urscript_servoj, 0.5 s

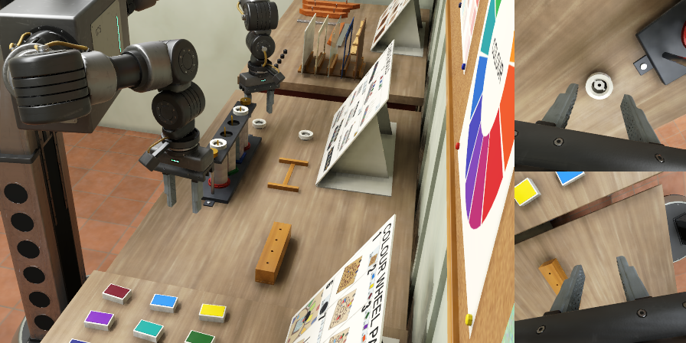R joints 129 61 -123 133 -79 14 85, 381 -391 182, 0 0 -100, -96 29 0, 44. L joints 103 40 -122 114 -65 0 -77, 469 295 54, 0 0 -100, -86 -52 0, 58. Torso joints 718. Base. Camera 600 -1370 860, -7 85 -52, 100 9 2
servoj([2.2528, 1.0719, -2.1482, 2.3234, -1.3853, 0.2490, 1.4814]) # right
rq_move(153) # right
servoj([1.8049, 0.7019, -2.1263, 1.9972, -1.1318, 0.0002, -1.3525]) # left
rq_move(121) # left
set_torso([0.718])
set_base([0.000, 0.000, 0.0000])

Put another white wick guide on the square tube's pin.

servoj([2.2537, 1.0725, -2.1480, 2.3250, -1.3856, 0.2491, 1.4824]) # right
servoj([1.7319, 0.6909, -2.1418, 1.9539, -1.0901, -0.0544, -1.4363]) # left
set_base([0.000, 0.000, 0.0002])
